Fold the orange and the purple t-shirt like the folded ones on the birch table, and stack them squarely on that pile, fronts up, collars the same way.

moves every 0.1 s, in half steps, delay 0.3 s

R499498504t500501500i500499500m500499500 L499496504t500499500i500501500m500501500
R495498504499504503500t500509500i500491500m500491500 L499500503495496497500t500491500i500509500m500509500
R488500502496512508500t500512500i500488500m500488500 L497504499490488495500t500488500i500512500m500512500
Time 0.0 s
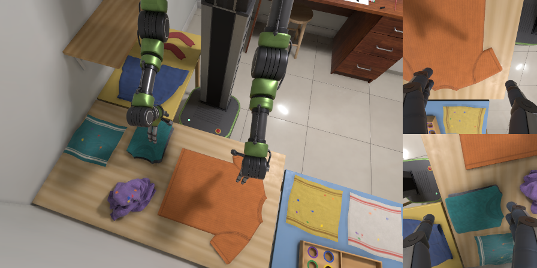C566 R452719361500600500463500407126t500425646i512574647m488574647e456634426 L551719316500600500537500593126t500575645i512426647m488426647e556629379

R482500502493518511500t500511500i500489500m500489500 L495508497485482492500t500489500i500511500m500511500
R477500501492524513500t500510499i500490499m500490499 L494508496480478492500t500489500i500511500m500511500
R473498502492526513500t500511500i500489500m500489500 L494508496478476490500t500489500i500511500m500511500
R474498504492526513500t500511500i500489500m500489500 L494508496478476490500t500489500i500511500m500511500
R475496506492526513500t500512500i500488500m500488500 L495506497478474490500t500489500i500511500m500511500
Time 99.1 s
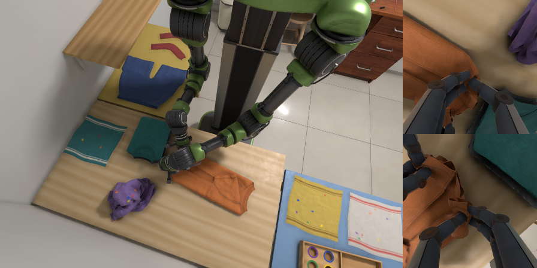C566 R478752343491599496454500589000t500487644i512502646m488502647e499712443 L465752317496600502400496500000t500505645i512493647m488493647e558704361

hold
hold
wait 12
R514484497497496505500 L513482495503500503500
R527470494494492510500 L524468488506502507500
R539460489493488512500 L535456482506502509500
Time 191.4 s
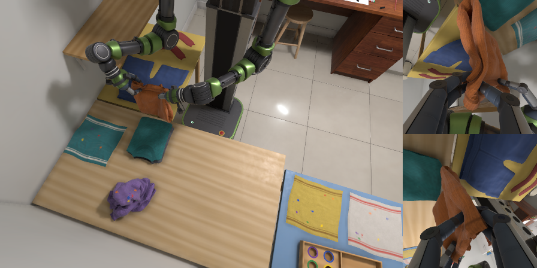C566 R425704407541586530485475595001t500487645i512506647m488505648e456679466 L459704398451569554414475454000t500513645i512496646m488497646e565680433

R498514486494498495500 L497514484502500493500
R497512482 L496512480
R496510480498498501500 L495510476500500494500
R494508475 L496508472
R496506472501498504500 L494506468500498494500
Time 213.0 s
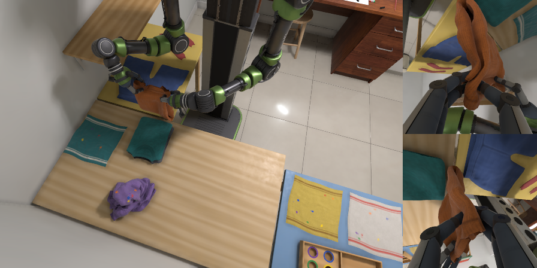C566 R428704408541589521493481598001t500487645i512506647m488505648e469681461 L461705397447559561416474452000t500512645i512496646m488498646e574681423

L508502519
R501500504501498504500
hold
R501498502
hold
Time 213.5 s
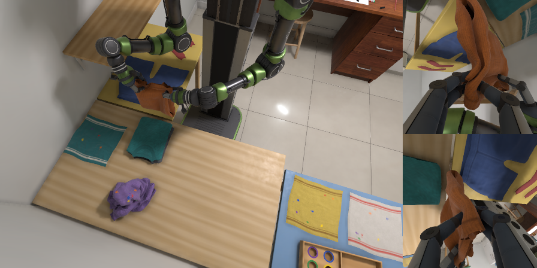C566 R428705411533591525491477597001t500487645i512506647m488505648e472681464 L463705403446557562417474451000t500512645i512496646m488498646e579680426

hold
hold
hold
hold
hold
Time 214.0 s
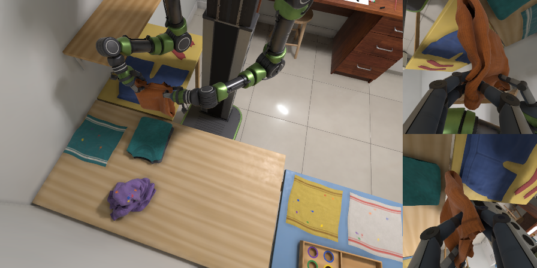C566 R428705411533591525491476597001t500487645i512506647m488505648e472681464 L463705403446557562417474451000t500513645i512496646m488498646e579680426

hold
hold
R502504499499500498500 L499504498
R501510496501500496500 L499512496499500498500
R498514494500500494500 L498518492501500496500
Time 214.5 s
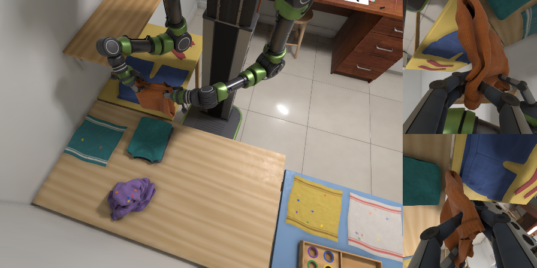C566 R428705411533591525491476597001t500487645i512506647m488505648e472681464 L463705403446557562417474451000t500513645i512496646m488498646e579680426

R497516490500500492500 L496520489
R495516491500500492500 L495518485501500496500
R496516489501500489500 L497518484500500494500
R496514487501500489500 L497516482
R495514485501500489500 L496514480498500494500
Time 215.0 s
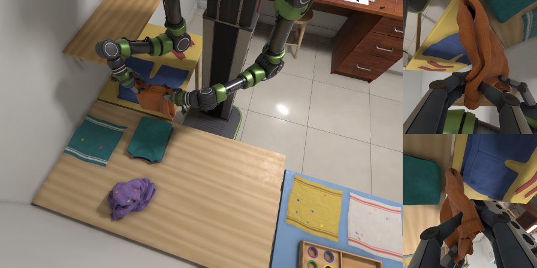C566 R428707410536590526490476597001t500487645i512506647m488505648e471681463 L462708402447558562416475451000t500512645i512496646m488498646e578680425

R495512483501500491500 L495510476499500496500
R494512479502498493500 L494508475498500494500
R495510476503496497500 L493508471498500494500
R493510471506494498500 L492506467498500494500
R494508466506494500500 L491506465498500494500
